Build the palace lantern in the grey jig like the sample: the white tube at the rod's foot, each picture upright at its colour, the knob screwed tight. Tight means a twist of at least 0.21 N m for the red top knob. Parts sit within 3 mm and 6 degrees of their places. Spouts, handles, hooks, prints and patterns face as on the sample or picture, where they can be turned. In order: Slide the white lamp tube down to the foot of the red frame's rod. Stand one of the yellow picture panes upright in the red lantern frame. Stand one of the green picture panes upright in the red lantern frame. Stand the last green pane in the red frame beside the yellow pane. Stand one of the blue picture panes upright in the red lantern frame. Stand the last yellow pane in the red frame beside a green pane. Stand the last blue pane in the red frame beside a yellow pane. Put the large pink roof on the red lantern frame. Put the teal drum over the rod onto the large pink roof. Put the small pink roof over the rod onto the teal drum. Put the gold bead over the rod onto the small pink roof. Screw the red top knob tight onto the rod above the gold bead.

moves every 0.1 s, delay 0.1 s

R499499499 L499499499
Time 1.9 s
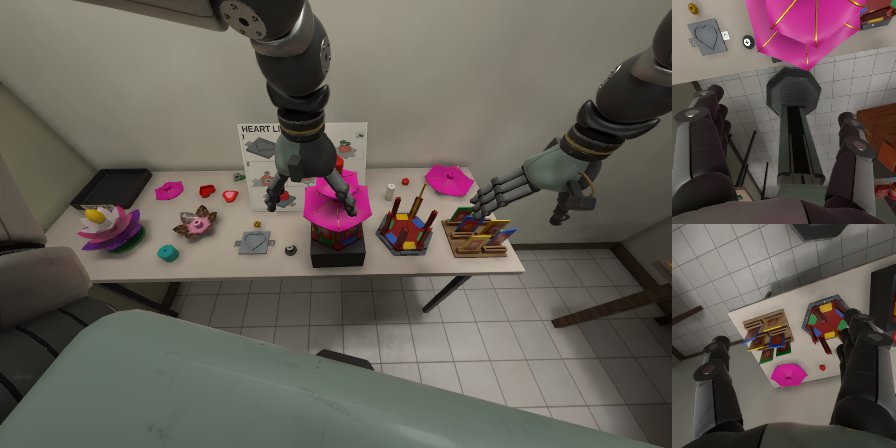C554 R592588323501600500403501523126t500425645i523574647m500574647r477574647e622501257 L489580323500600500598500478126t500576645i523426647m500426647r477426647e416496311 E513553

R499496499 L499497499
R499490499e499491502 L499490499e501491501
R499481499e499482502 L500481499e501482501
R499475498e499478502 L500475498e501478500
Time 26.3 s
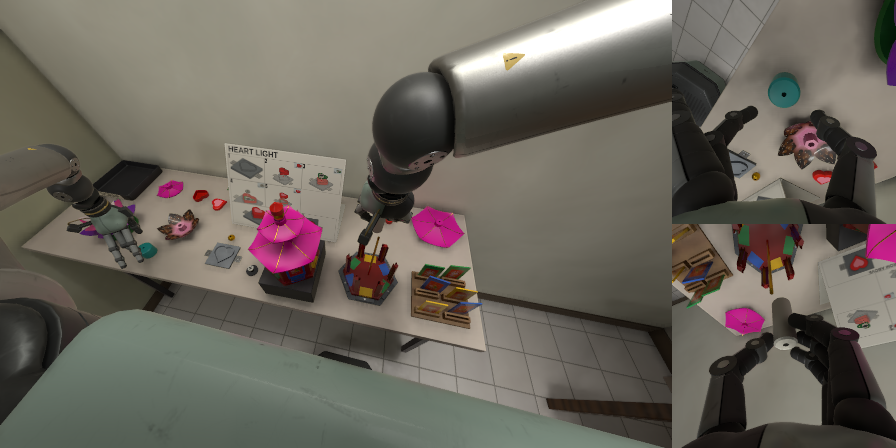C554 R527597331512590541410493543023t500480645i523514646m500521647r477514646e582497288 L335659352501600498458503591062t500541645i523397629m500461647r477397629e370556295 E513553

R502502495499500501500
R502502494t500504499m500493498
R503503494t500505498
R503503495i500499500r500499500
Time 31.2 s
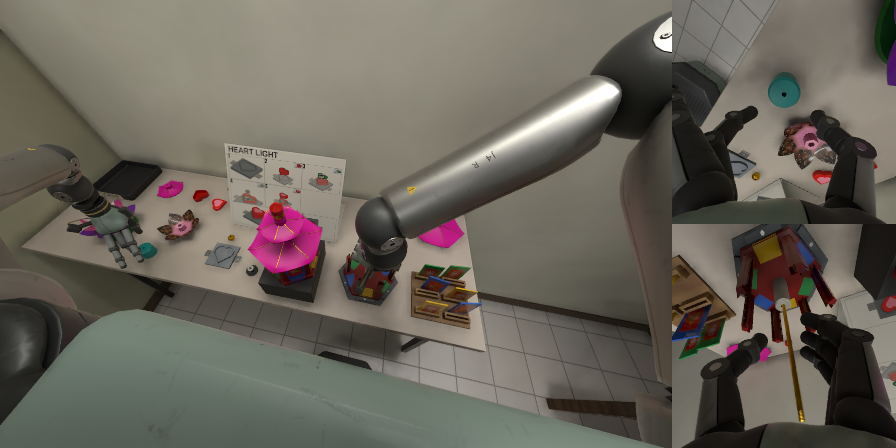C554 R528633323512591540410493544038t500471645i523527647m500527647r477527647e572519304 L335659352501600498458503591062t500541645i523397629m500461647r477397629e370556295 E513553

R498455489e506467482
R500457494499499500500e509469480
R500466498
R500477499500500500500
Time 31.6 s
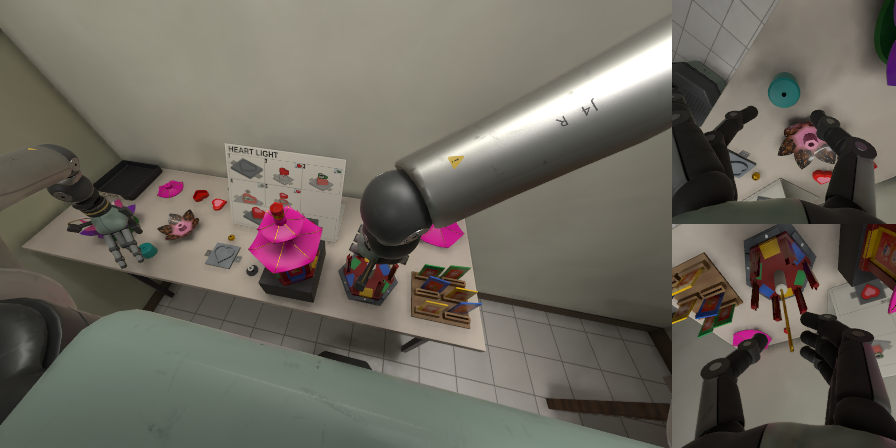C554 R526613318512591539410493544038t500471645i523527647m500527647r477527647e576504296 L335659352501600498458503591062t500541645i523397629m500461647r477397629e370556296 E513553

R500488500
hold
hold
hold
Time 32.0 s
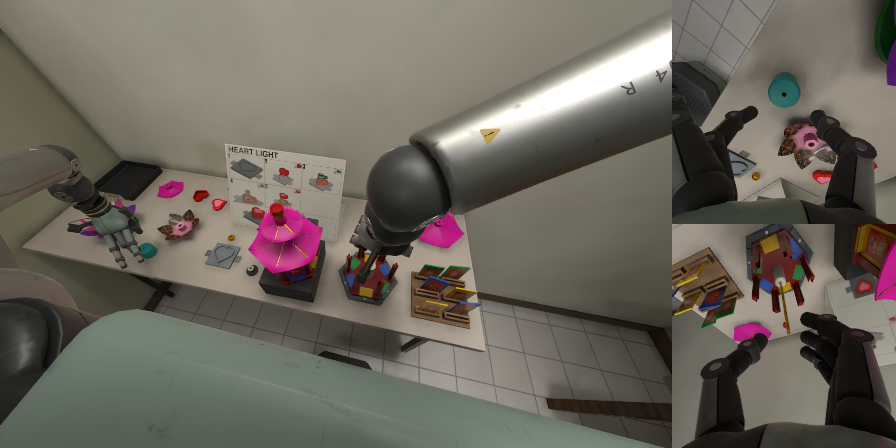C554 R526607318512591539410493544038t500471645i523527647m500527647r477527647e578501293 L335659352501600498458503591062t500541645i523397629m500461647r477397629e370556296 E513553

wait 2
Rt500498501i500504501m500502501r500504501
Rt500486504i500517502m500514503r500517502
Rt500473504i500543501m500530503r500543500
Rt500462501i500566485m500540500r500567485
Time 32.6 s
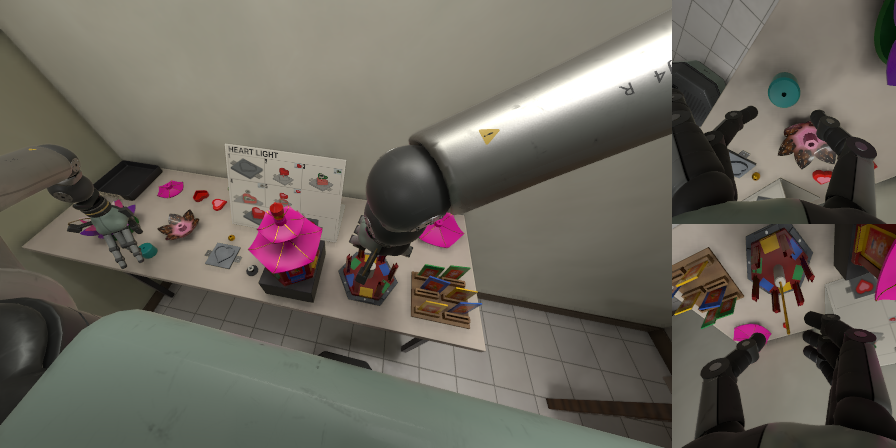C554 R526607318512591539410493544050t500466647i523536648m500534649r477535649e578501293 L335659352501600498458503591062t500541645i523397629m500461647r477397629e370556296 E513553

Rt500465497i500557481m500535496r500558481
Rt500475496m500522496
Rt500485496i500515490r500515489
Ri500507495r500507495
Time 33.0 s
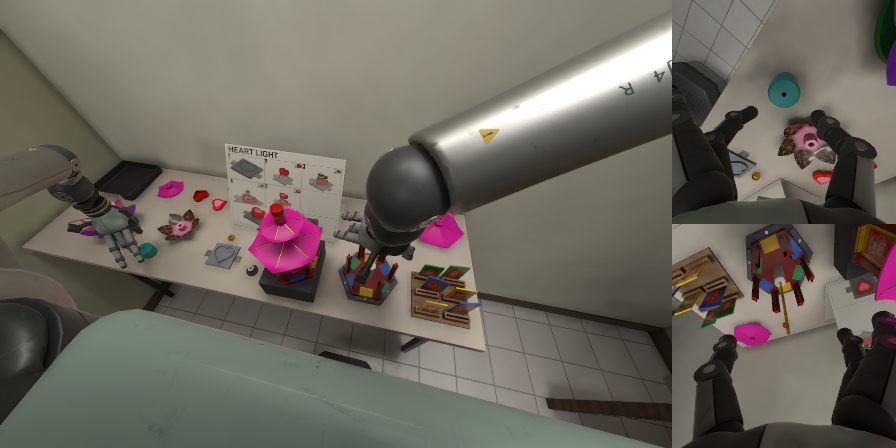C554 R526607318512591539410493544125t500430647i523597633m500572647r477598633e578501293 L335659352501600498458503591062t500541645i523397629m500461647r477397629e370556296 E513553

hold
R506502496499494500500t500501499m500496500
R516506493497483502500t500506499m500492500
R525511490495474503500t500509500m500490500
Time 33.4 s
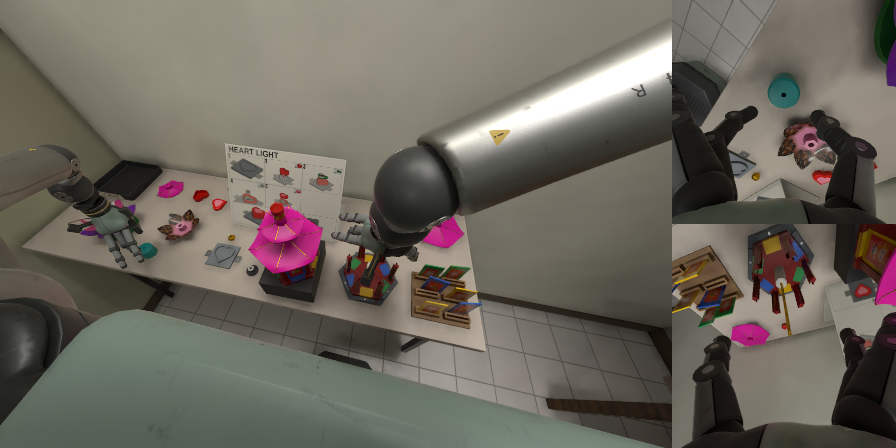C554 R528608317509592539407494537126t500427645i523603629m500572647r477603629e580501292 L335659352501600498458503591062t500541645i523397629m500461647r477397629e371556296 E513553

R531517488493466502500t500511499m500490499
R532519488492462501500t500509500m500490500e569531474
R531521488492461500500t500508500m500489500e560531471
R529522488492460499500t500506500m500489500e545528474
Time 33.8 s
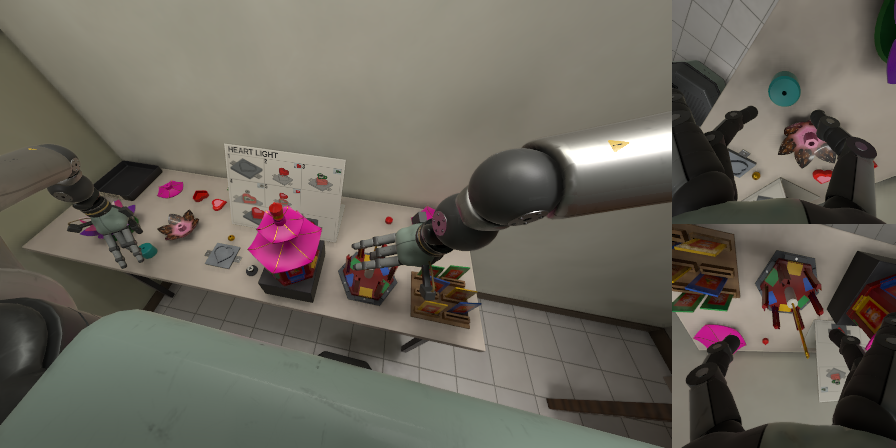C554 R540616312490596527401493487104t500438645i523603629m500559647r477603629e608512284 L335658352501600498458503591062t500541645i523397629m500461647r477397629e370556295 E513553

R530524488492459497500t500506500m500489500e531522480
R532525488492457495500t500506500m500489500
R533526488493455494500t500507499m500488500
R533527487494455493500t500508499m500488500
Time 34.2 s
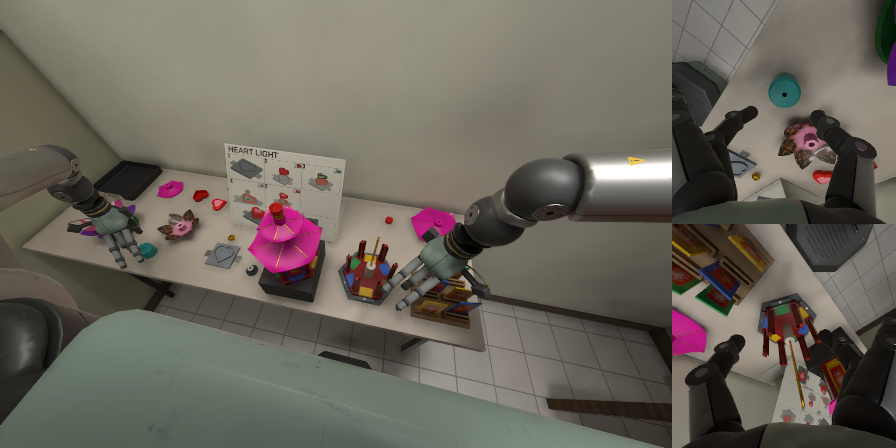C554 R553627307485599505427492432085t500444646i523603629m500547647r477603629e624522275 L335659352501600498458503591062t500541645i523397629m500461647r477397629e370556296 E513553

R530526487495458492500t500509500m500488500e497513511
R527525488497463492500t500509500m500488500e494513513
R520520490498477495500t500509500m500488500e498513508
R513513493499491498500t500509500m500488500e502514502
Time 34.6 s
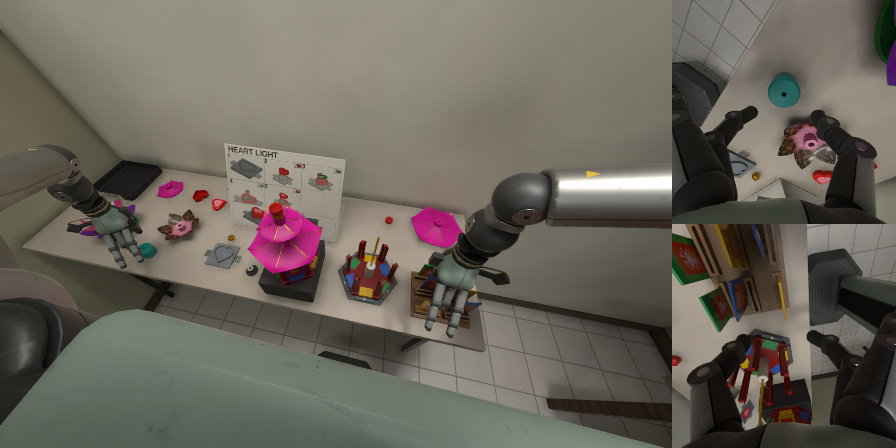C554 R566639302497600491476490403062t500453645i523603629m500533647r477603629e624528278 L335659352501600498458503591062t500541645i523397629m500461647r477397629e370556296 E513553

R507506496500498499500t500509500m500488500e503512500
R503503498t500510500m500488500e503509500
R501501499501500500500t500511500m500494500e500505501
Rt500512500m500495500e499502501
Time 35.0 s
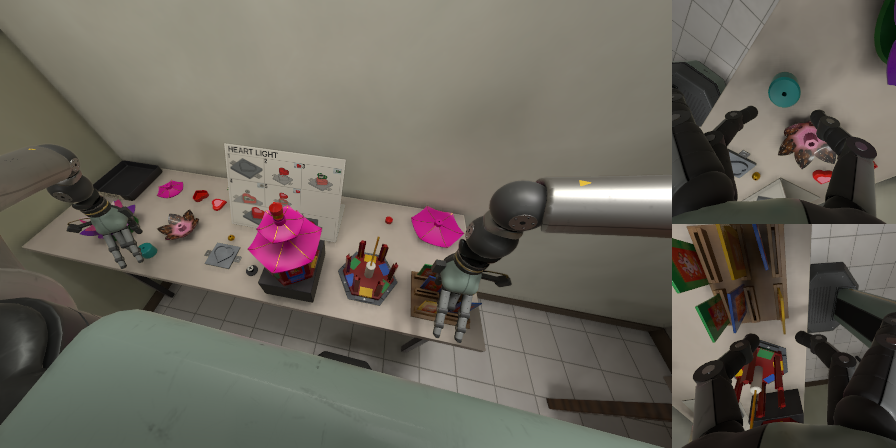C554 R568641301498600490479490403039t500463645i523603629m500519647r477603629e625533278 L335658352501600498458503591062t500541645i523397629m500461647r477397629e370556296 E513553

Rt500512500
Rt500513500
hold
Rt500507498i500499501m500489496r500498502
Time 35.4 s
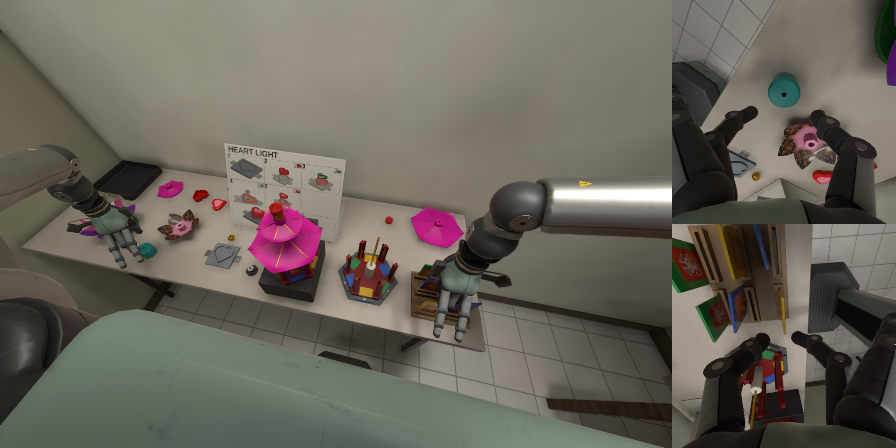C554 R568641301498600491480491403023t500476645i523603629m500516647r477603629e626533277 L335659352501600498458503591062t500541645i523397629m500461647r477397629e370556296 E513553

R501500499t500502500i500500499m500499500r500499500
R503507497t500503500i500500499m500501500
R505516495t500506498i500499501m500496498r500499500
R505519495t500503500i500501499m500503501r500504496e503518501
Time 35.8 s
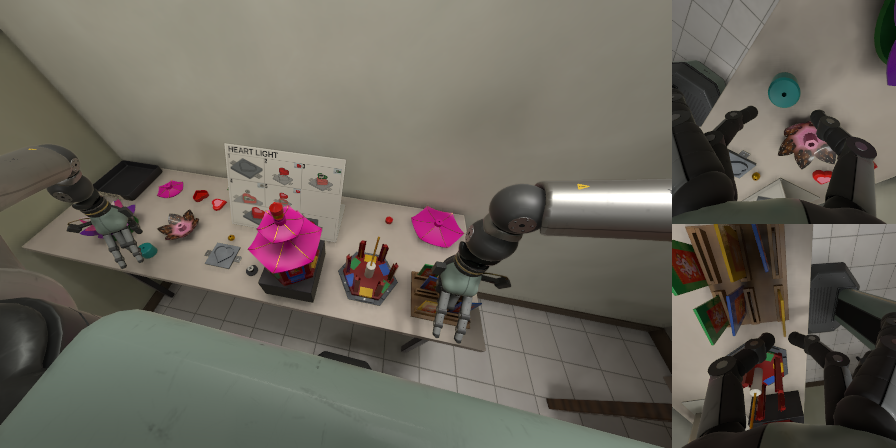C554 R569644300498600491480491403015t500480645i523602629m500514646r477599632e626534277 L335659352501600498458503591062t500541645i523397629m500461647r477397629e370556296 E513553

R503518496r500504496e505521500
R502517498r500504496e503519501
R501515499m500500501
R500510498t500503500m500495500
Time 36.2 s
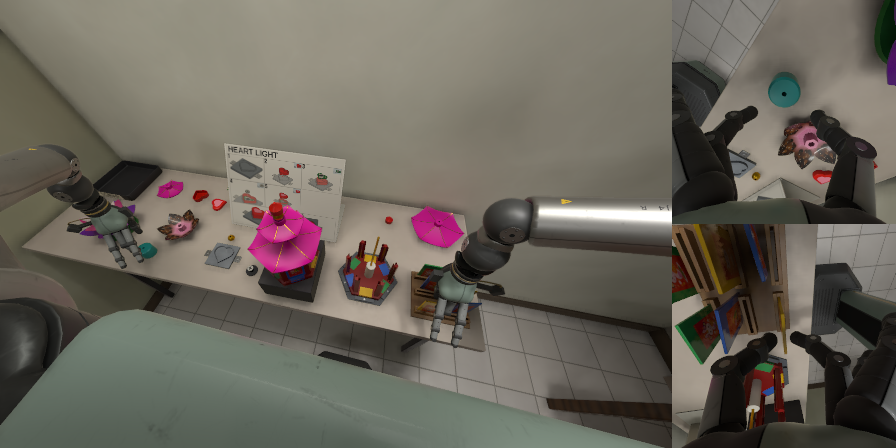C554 R570652299498600491479490403014t500483645i523602629m500515647r477598633e627542277 L335658352501600498458503591062t500541645i523397629m500461647r477397629e370556296 E513553

R500504499t500504500
R501501499t500504500m500494499r500505496
Rt500504500m500494500
Rt500504500m500495500
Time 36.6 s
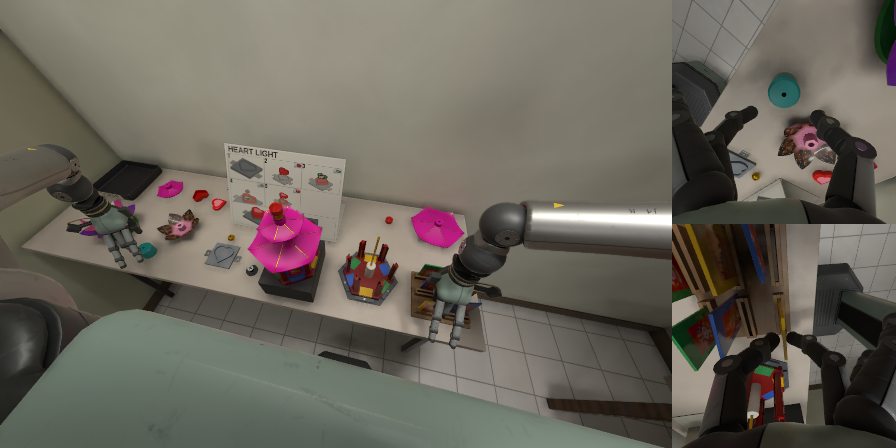C554 R570654299498600491480491403006t500486645i523602629m500510646r477599633e627544278 L335658352501600498458503591062t500541645i523397629m500461647r477397629e370556296 E513553

Rt500504500m500495500
Rt500501500m500498499
Rt500505497i500499501m500490495r500500499
Rt500511495i500497503m500482490r500497503
Rt500515493i500494505m500477487r500494505
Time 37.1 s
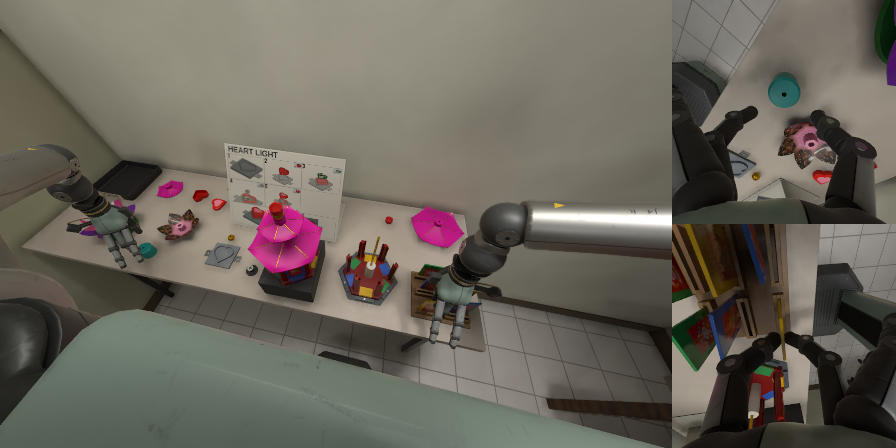C554 R570654299498600491480491403001t500488645i523602629m500507647r477601630e627544278 L335658352501600498458503591062t500541645i523397629m500461647r477397629e370556296 E513553

Rt500514493i500494505r500493506
Rt500514493i500494505r500493505
Ri500494505r500494504
R500500499i500493505r500496503
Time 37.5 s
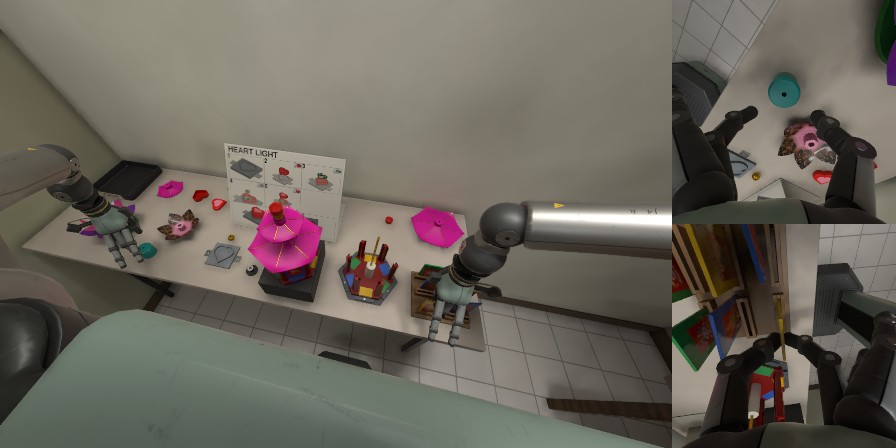C554 R570654299498600491480491403000t500490644i523596634m500505646r477594637e627544278 L335658352501600498458503591062t500541645i523397629m500461647r477397629e370556296 E513553

hold
Ri500493504
Ri500493504r500501499
Ri500493504
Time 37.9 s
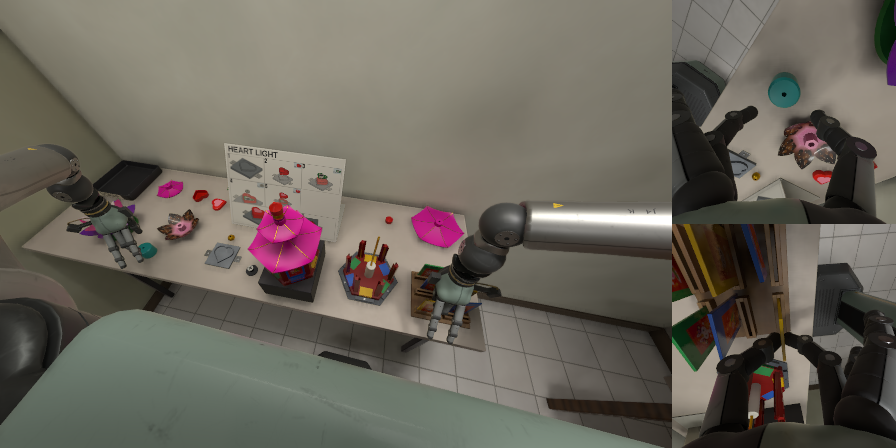C554 R569654299498600491480490403000t500490644i523589639m500505646r477589640e627544278 L335658352501600498458503591062t500541645i523397629m500461647r477397629e370556296 E513553

R501495499i500493504
R501485499i500493503r500498501
R501473499r500496502
R501462499
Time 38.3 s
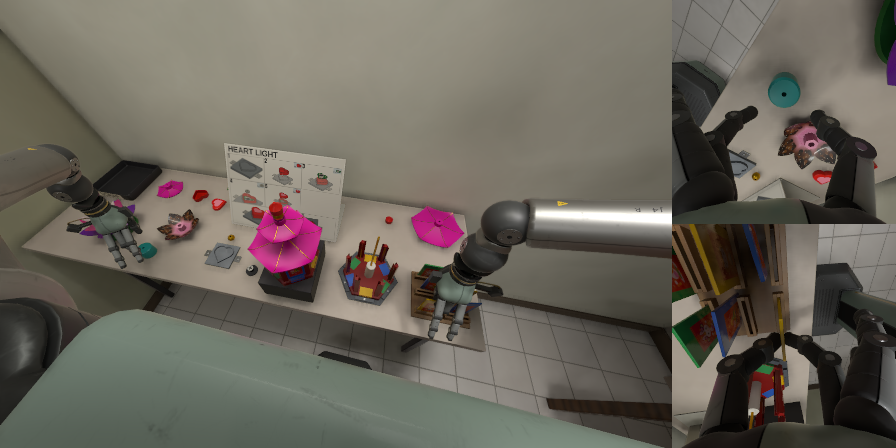C554 R570651299498600491479491403000t500490644i523581644m500505646r477588640e628542277 L335658352501600498458503591062t500541645i523397629m500461647r477397629e370556296 E513553

R499455502i500499501r500496502e499473493
R496453508r500496502e496471496
R492456516e491473502
R488462526r500496502
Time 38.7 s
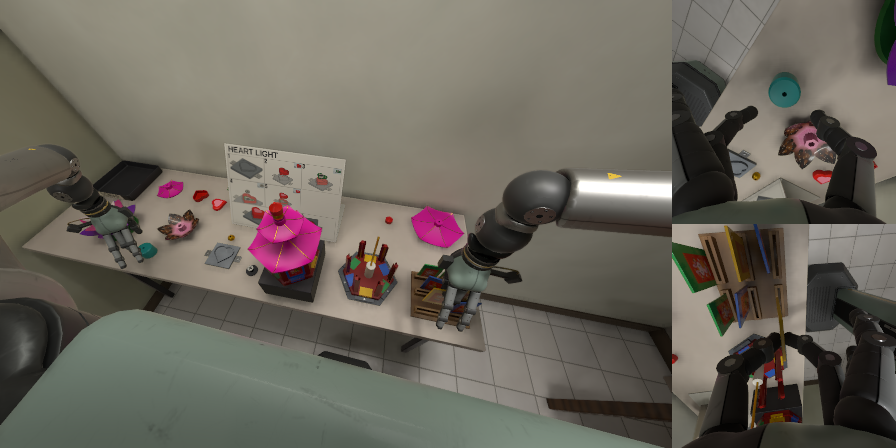C554 R569633301498600491479491403000t500490644i523579645m500505646r477584643e628532274 L335658352501600498458503591062t500541645i523397629m500461647r477397629e370556296 E513553

R484468534
R482476539e472480523
R480483541e466477524
R479486542r500498501e464483525
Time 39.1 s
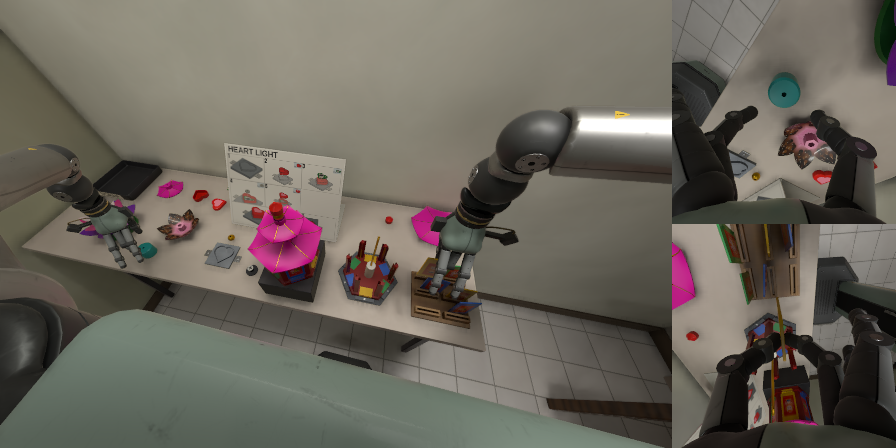C554 R562618315498600491479490403000t500490644i523578645m500505646r477580644e619522280 L335659352501600498458503591062t500541645i523397629m500461647r477397629e370556296 E513553

R479489542501500500500e465493525
R478492543e463498526
R477495543
R476497542
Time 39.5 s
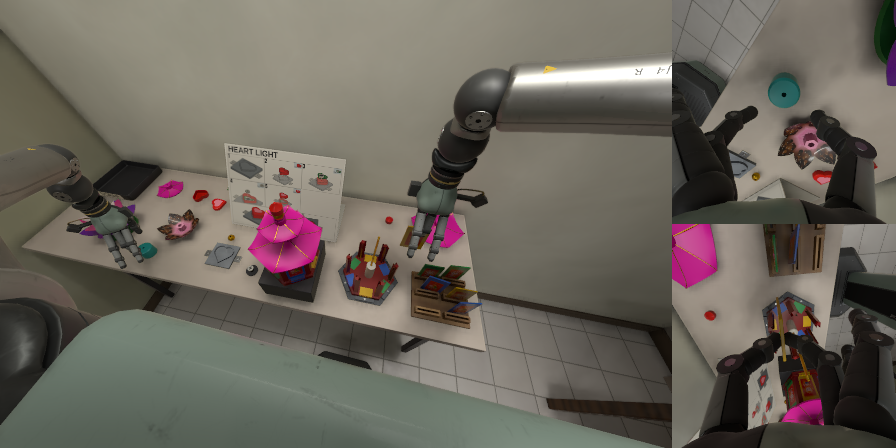C554 R552613335498600491479490403000t500490644i523578645m500505646r477579645e603517291 L335659352501600498458503591062t500541645i523397629m500461647r477397629e370556295 E513553

R474501538502499500500
R471508530
R474514512
R483518485
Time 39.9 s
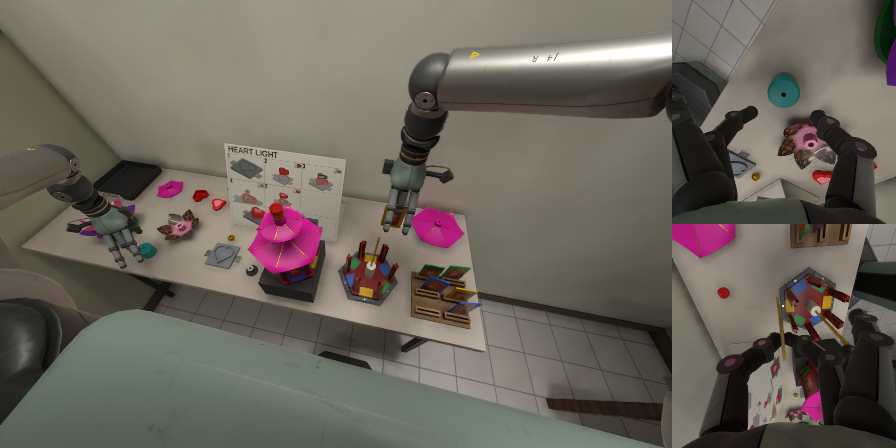C554 R540614351498600491480491402000t500490644i523578645m500505646r477578645e586520301 L335659352501600498458503591062t500541645i523397629m500461647r477397629e370555295 E513553

R492519472
R498517477
R500511488
R499505495
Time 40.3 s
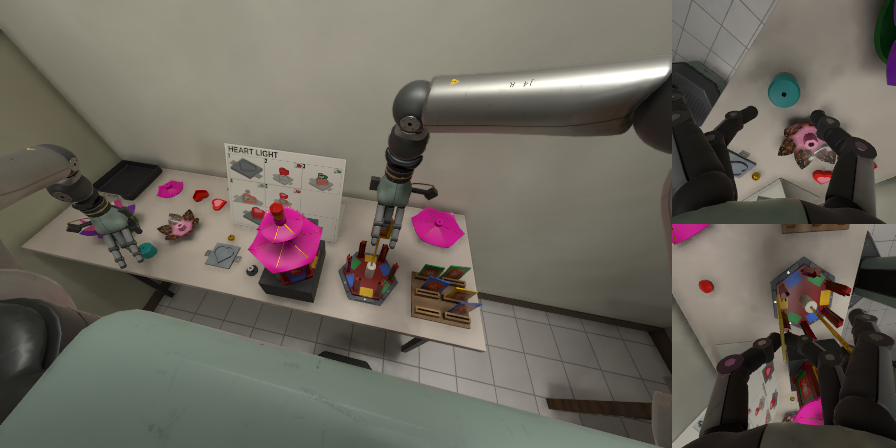C554 R535622345498600492480492402000t500490644i523578645m500505646r477578645e587524302 L335658352501600498458503591062t500541645i523397629m500461647r477397629e370555295 E513553

hold
hold
R502499498
hold
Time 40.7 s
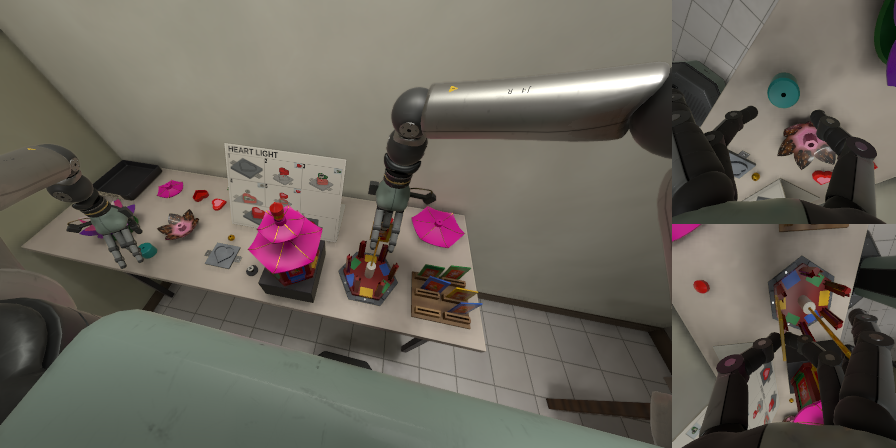C554 R534624344498600492480492402000t500490644i523578645m500505646r477578645e587525302 L335659352501600497458503591062t500541645i523397629m500461647r477397629e370555295 E513553

hold
R502499498
hold
hold
hold
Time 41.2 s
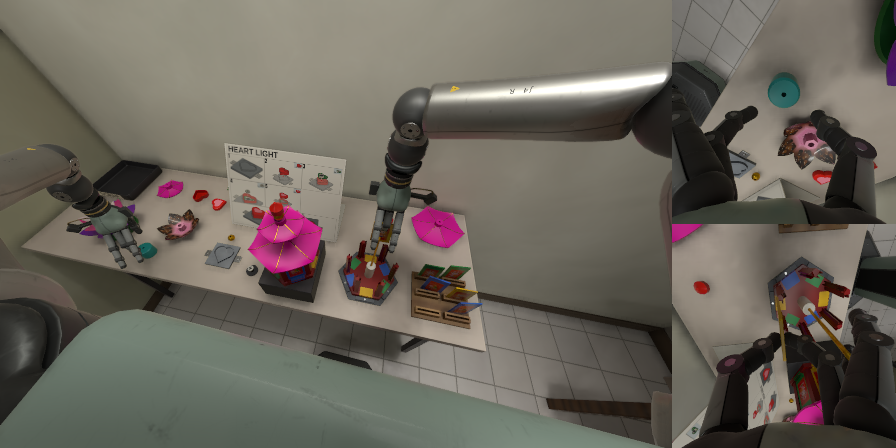C554 R535624343498600492480492402000t500490644i523578645m500505646r477578645e588525302 L335659352501600498458503591062t500541645i523397629m500461647r477397629e370555295 E513553

hold
R501499499
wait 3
R500500498
R498501498
R496501498500501501500
R496501498
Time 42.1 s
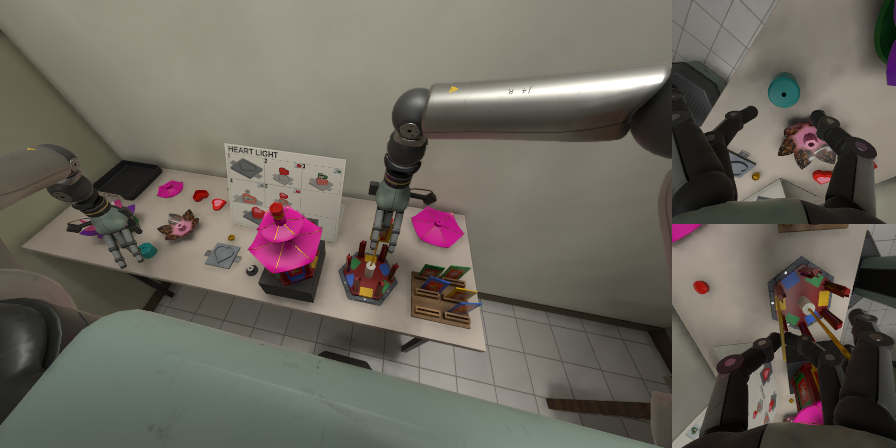C554 R534624343498600492480492402000t500490644i523578645m500505646r477578645e587525302 L335659352501600498458503591062t500541645i523397629m500461647r477397629e370555295 E513553

R497501498
R497502498
R498502498
R499503498
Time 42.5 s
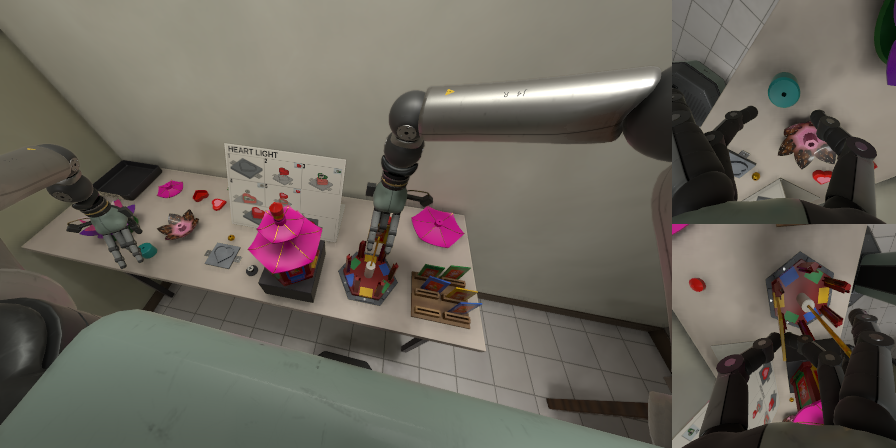C554 R532625343497600492479492403000t500490644i523578645m500505646r477578645e587526303 L335659352501600498458503591062t500541645i523397629m500461647r477397629e370555295 E513553

R500504499
R501504499
R501504498
R501504498
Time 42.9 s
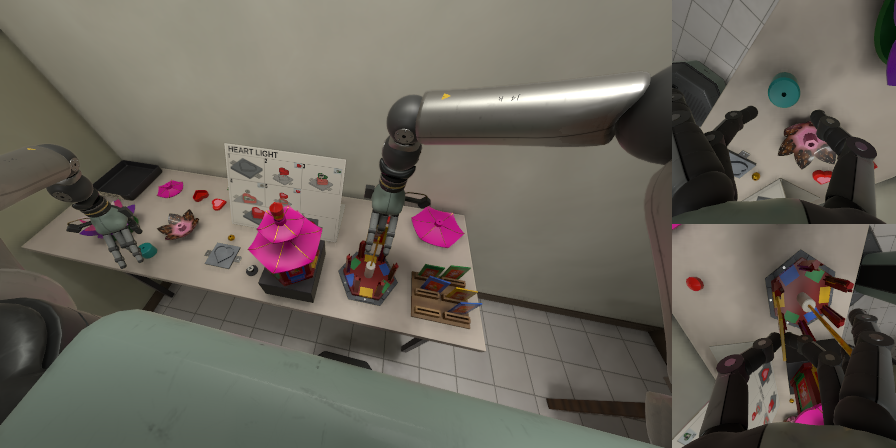C554 R532627343497600492479492403000t500490644i523578645m500505646r477578645e586528303 L335659352501600498458503591062t500541645i523397629m500461647r477397629e370555295 E513553

hold
hold
hold
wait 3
R500500499
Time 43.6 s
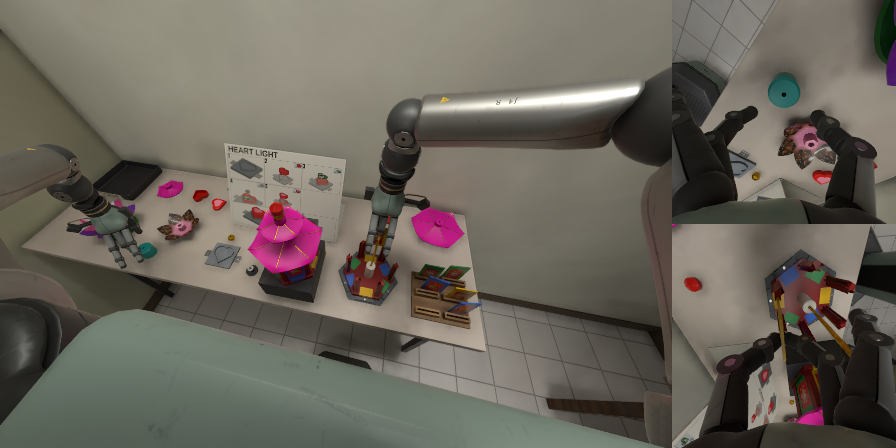C554 R532628343497600492479492403000t500490644i523578645m500505646r477578645e586528303 L335659352501600498458503591062t500541645i523397629m500461647r477397629e370555295 E513553

hold
hold
hold
R501509498e494504503
R501521498e494511505
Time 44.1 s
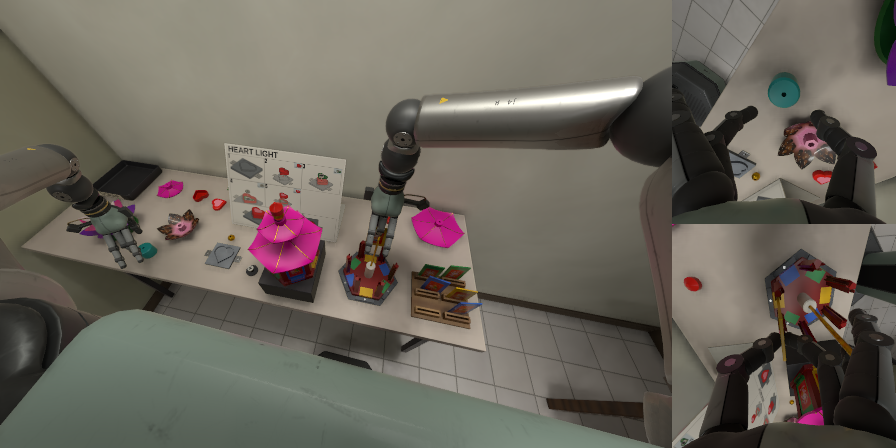C554 R532628343497600492479492403000t500490644i523578645m500505646r477578645e586528304 L335659352501600498458503591062t500541645i523397629m500461647r477397629e370555295 E513553

R501532498499501500500e494520507
R501537498e492525508
R501534498e494522506
R501527499
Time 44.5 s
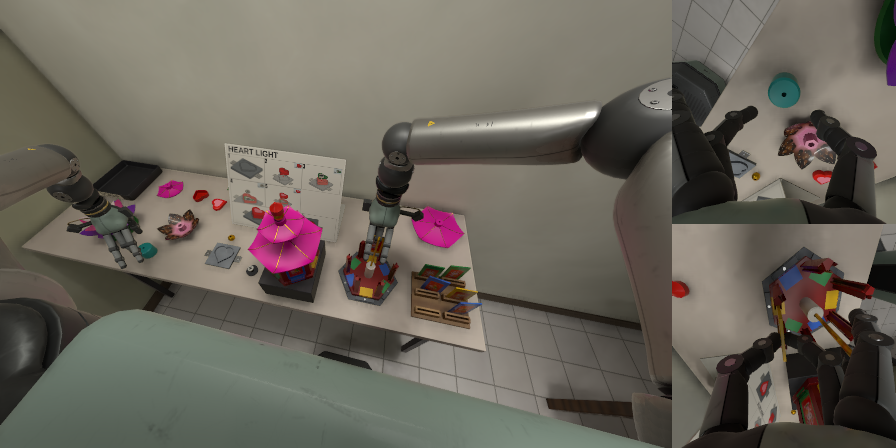C554 R532641343498600491478490403000t500490644i523578645m500505646r477578645e584536306 L335659352501600498458503591062t500541645i523397629m500461647r477397629e370556295 E513553

R502517498
R502509498t500511495m500484492
R502504499t500504499m500494498
Rt500499500m500501500
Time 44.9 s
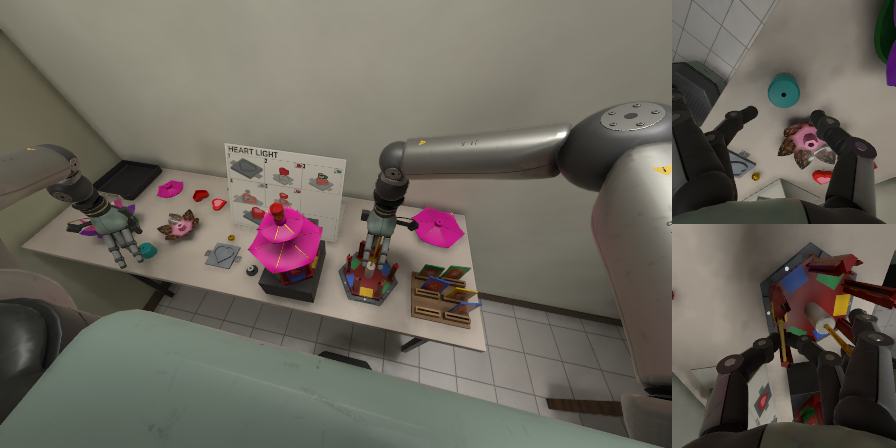C554 R532650343497600491478491403000t500490644i523578645m500505646r477578645e583541307 L335659352501600498458503591062t500541645i523397629m500461647r477397629e370555295 E513553

hold
Rt500499499m500500499
R501499498m500500499
Rt500497500m500502500
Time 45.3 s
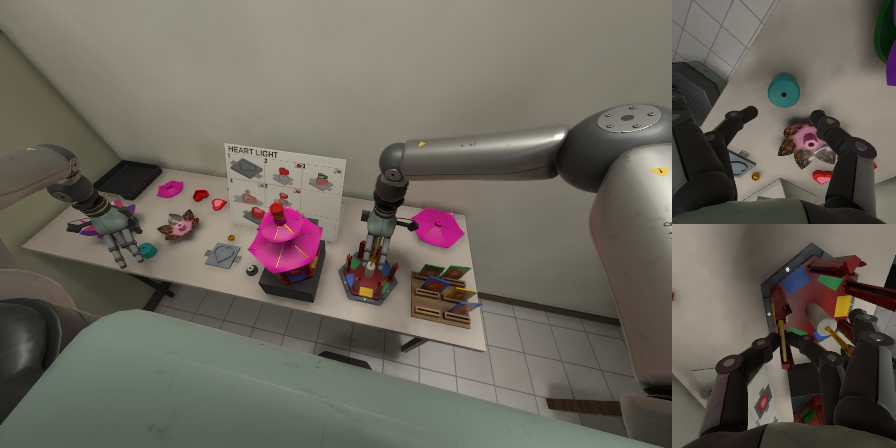C554 R532651343498600491478491403002t500488644i523578645m500508647r477578645e583541307 L335659352501600498458503591062t500541645i523397629m500461647r477397629e370555295 E513553

Rt500493500i500508496m500508500r500508496
Rt500492501i500514492r500514492
Rt500495500i500519488r500514492
R500498499t500499500i500516489r500513491
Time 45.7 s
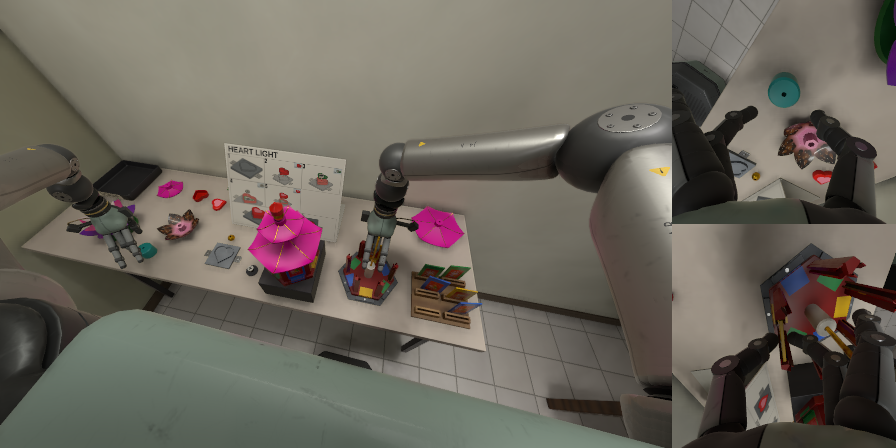C554 R532650343498600491478491403012t500483644i523584642m500513646r477584642e583541307 L335659352501600498458503591062t500541645i523397629m500461647r477397629e370555295 E513553

R501489499t500502500i500512491r500511492
R501477499r500510492
R501463499i500504497
R500452498i500502498
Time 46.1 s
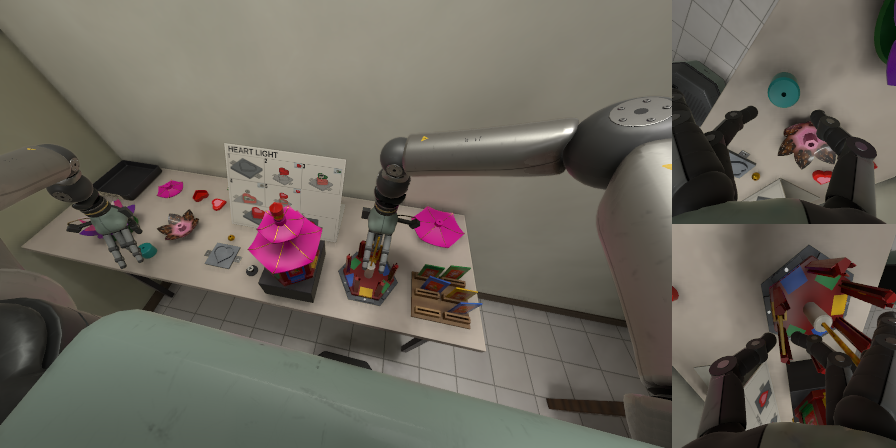C554 R532646343497600491478491403016t500482644i523600631m500516646r477599632e584538306 L335659352501600498458503591062t500541645i523397629m500461647r477397629e370555295 E513553

R500443499r500502498
R501443499500502500500
R503449498500512500500e503472490
R507458497499525500500e506474488
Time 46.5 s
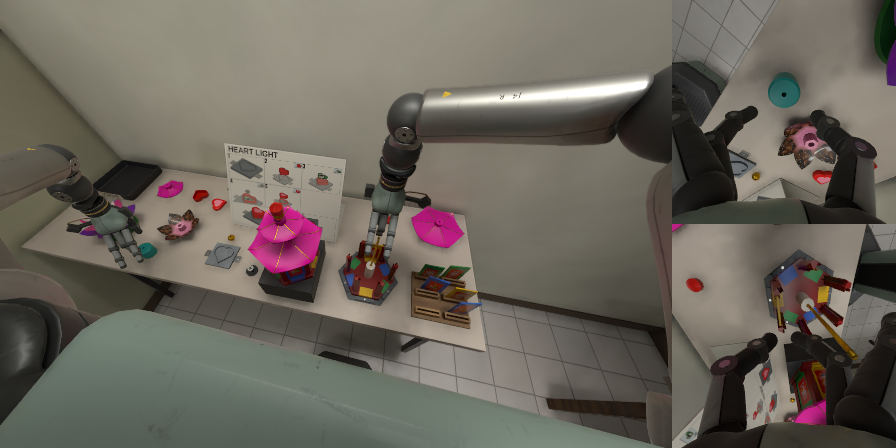C554 R532623343497600492477491403015t500483644i523602630m500516646r477601631e587525302 L335659352501600498458503591062t500541645i523397629m500461647r477397629e370555295 E513553

R517469495499535500500e516481486
R527478492499541500500e528492484
R534491490500543500500e536505484
R537502489500544500500e536506482
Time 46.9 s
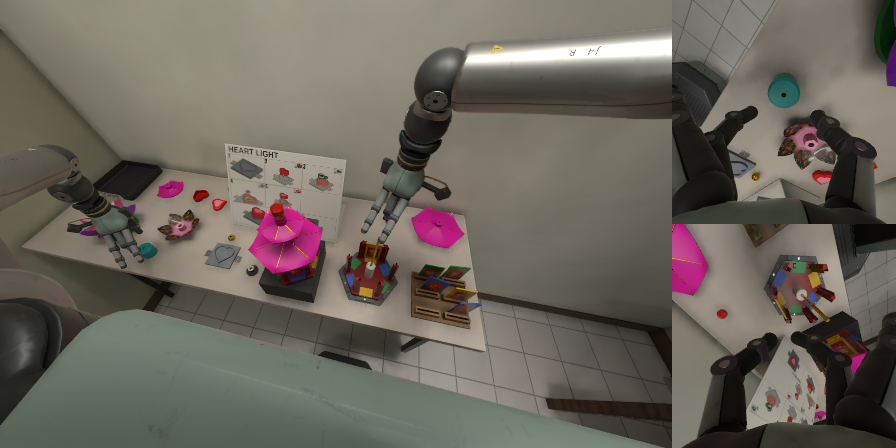C554 R539609341494600494434491425015t500483644i523602629m500516646r477601631e596517296 L335659352501600498458503591062t500541645i523397629m500461647r477397629e371556295 E513553

R537510489499543501500e532505481
R535513489499543501500e531509481
R534515489499544500500
R533516490500544500500
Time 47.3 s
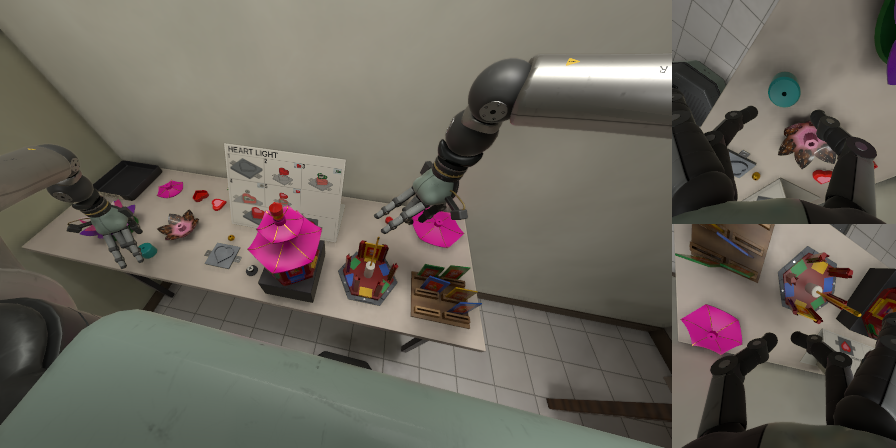C554 R554612337490600499402490481015t500483644i523602629m500516646r477601631e611520287 L335659352501600498458503591062t500541645i523397629m500461647r477397629e370556295 E513553

R533518490500543500500
R532519490500542500500e521515484
R532519490500543500500
R531519490500543500500
